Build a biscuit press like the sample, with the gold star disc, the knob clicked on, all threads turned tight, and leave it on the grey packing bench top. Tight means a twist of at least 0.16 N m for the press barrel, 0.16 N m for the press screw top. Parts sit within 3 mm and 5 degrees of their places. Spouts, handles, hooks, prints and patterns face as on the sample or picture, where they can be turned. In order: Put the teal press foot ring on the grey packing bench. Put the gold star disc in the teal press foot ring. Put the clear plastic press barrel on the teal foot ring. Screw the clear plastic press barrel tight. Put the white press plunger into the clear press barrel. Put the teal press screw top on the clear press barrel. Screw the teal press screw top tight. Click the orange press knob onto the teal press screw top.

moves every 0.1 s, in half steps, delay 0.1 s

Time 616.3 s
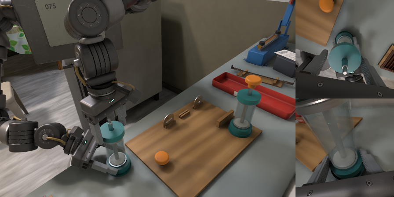C535 R471631353591539484483500402067e352619388 L468601353499600500458500409076e504514401

L501500502500362500500e500500500
L500500500500360500500e500500500
L500500500500360500500e497500499
L500500500500360500500e497498499
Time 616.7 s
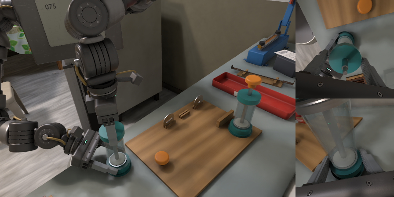C535 R471631353591539484483500402067e352619389 L468601353500600499544499410076e504514401

L500500500500368500500
L500500500500412500500
hold
L501500502500490500500
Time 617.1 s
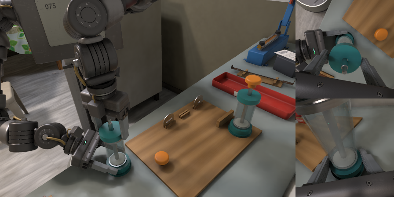C535 R471631353591539484483500402067e352619389 L468601353500600499592499462076e504515400

hold
hold
L500500500
L500500500500502500486
